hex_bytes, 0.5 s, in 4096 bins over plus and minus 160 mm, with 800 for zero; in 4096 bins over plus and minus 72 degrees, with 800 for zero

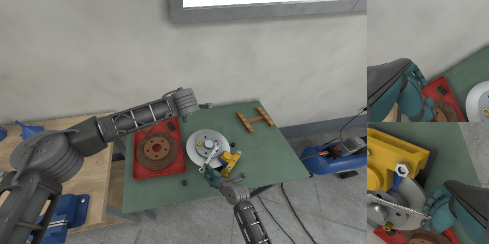R 120 769 292, -57 11 82, 6 99 -9, 13, tips 15 33 124, 24 61 125, 6 61 125, -10 40 66. L -4 511 430, 0 100 3, 23 3 -97, 14, tips 17 -26 107, 17 -68 108, 6 -43 74, -10 -41 66. Base. Camera 860, 0 79 61, 100 0 0

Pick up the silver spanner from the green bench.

8077F7814800800800F3F7FA8368047FF7CB7FF7FD7C2803800800800800800800800800800D8F800800800800800800800800800800800800800800800
